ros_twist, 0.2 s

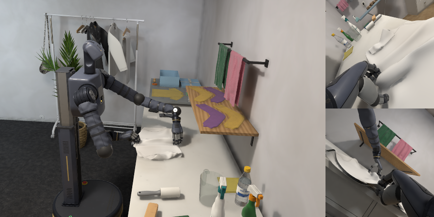R 367 -2 117, 75 7 -66, 65 7 75, 0, tips 18 47 120, 21 62 127, 5 58 125, -13 52 122, -28 53 110. L 635 20 122, 1 0 -100, -7 100 0, 55, tips 15 -9 124, 21 -79 125, 4 -80 126, -13 -78 121, -28 -79 109. Base. Camera 495 -1775 1042, 2 94 -35, 100 0 6

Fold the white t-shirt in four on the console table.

right_twist: {linear: {x: 0.000, y: 0.000, z: 0.000}, angular: {x: 0.00, y: 0.00, z: 0.00}}
right_gripper: {position: 0.000}
right_thumb: {thumb_x: 0.000, thumb_y: 0.000, thumb_z: 0.000}
right_index: {index_x: 0.000, index_y: 0.000, index_z: 0.000}
right_middle: {middle_x: 0.000, middle_y: 0.000, middle_z: 0.000}
right_ring: {ring_x: 0.000, ring_y: 0.000, ring_z: 0.000}
right_little: {little_x: 0.000, little_y: 0.000, little_z: 0.000}
left_twist: {linear: {x: 0.000, y: 0.000, z: 0.000}, angular: {x: 0.00, y: 0.00, z: 0.00}}
left_gripper: {position: 0.029}
left_thumb: {thumb_x: 0.007, thumb_y: -0.122, thumb_z: -0.023}
left_index: {index_x: -0.002, index_y: 0.076, index_z: -0.012}
left_middle: {middle_x: 0.000, middle_y: 0.029, middle_z: -0.008}
left_ring: {ring_x: 0.000, ring_y: 0.025, ring_z: 0.000}
left_little: {little_x: 0.000, little_y: 0.025, little_z: 0.000}
cmd_vel: {linear: {x: 0.000, y: 0.000}, angular: {z: 0.00}}
